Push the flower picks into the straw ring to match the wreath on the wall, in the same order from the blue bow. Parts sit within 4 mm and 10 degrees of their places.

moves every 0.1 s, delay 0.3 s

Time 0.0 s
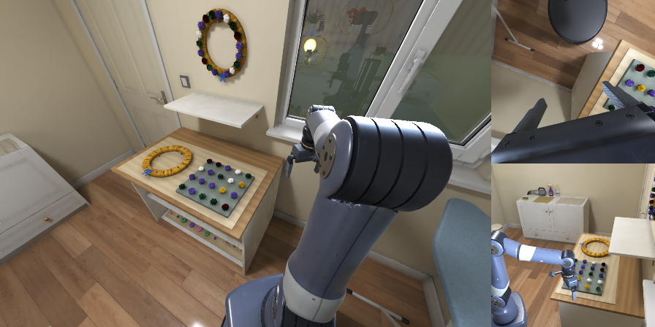C541 R556615365501600500402501480110e535532286 E488541

hold
B500502499
B501506497
B503511494
B505517491
B506523488
B508529485
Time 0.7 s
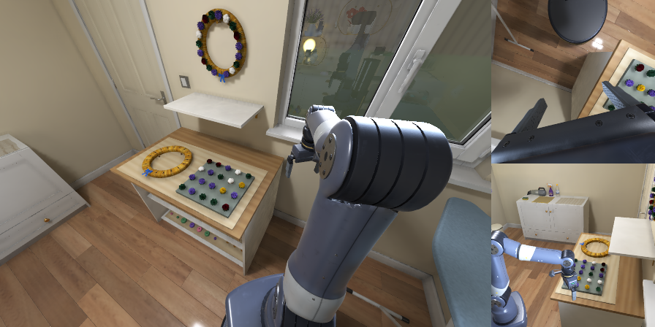C541 R556615365500600500402500480110e536532286 E488541

B509534483
B510539480
B512544477
B513548475
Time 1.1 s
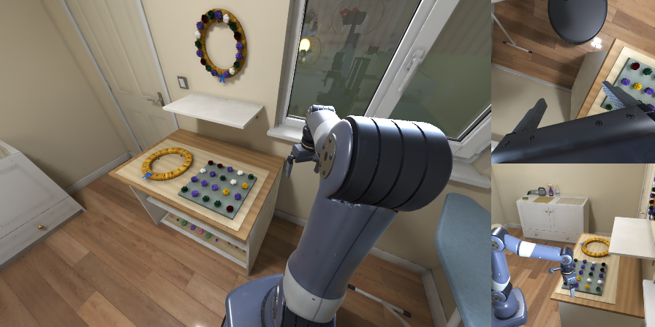C541 R556615365500600500402500480110e535532286 E488541

B514552473
B515556470
B517560468
R499500500 B518562468
